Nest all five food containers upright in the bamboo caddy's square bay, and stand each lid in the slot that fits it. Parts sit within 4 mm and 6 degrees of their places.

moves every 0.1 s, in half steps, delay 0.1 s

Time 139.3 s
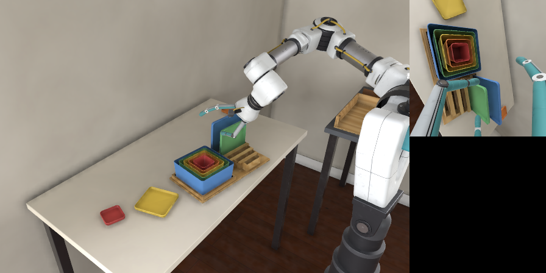C532 R516662516454579540504456590123t500498698i588551697m412551698e606582553

R389498414445566540500
R389504418441568542500e429556455
R392508422441568542500e435562456
R395512427440568543500e442564456
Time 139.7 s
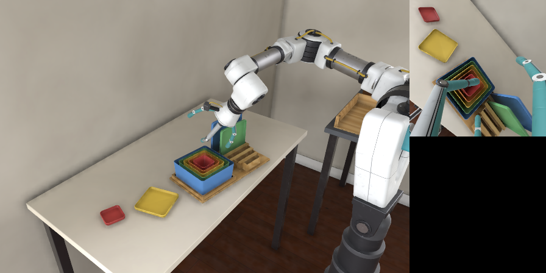C532 R495662501450581532548495588123t500498698i588551697m412551698e590592543

R400518431440570543500e447570458
R402522434440570543500e450574454
R407532435441570542500
R409542439441570542500
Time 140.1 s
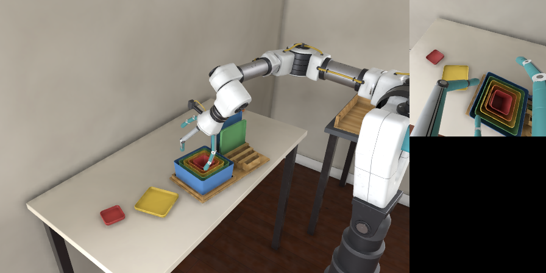C532 R479665490444578526574533559123t500498698i588551697m412551698e581603536

R411552441441570542500
R416568442441570542500
R422582443441568542500
R437592452448560538500
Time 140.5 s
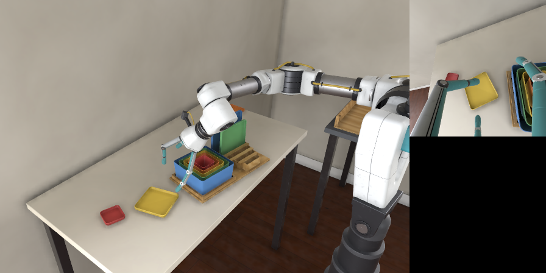C532 R466673482438574524578559519123t500498698i588551697m412551698e576614528

R452594462456552532500
R471584476467540526500
R486572485477528519500
R494552494486516511500
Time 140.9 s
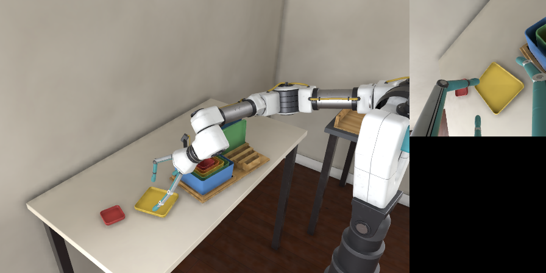C532 R458687477433569525567572482123t500498698i588551697m412551698e573629519

R498536497493508507500
R501520497
hold
hold
